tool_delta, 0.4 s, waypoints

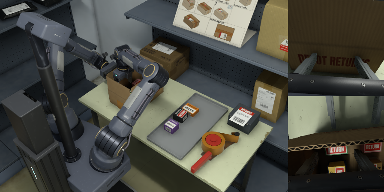R -169 1111 1374, -7 99 8, 66 -1 75, 86. L -192 1141 1463, 74 24 -63, -65 1 -76, 90. Base. Camera 1218, -3 66 75, 100 5 0

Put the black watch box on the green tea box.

R465504394499500518490 L500500500500500500500 B500500500
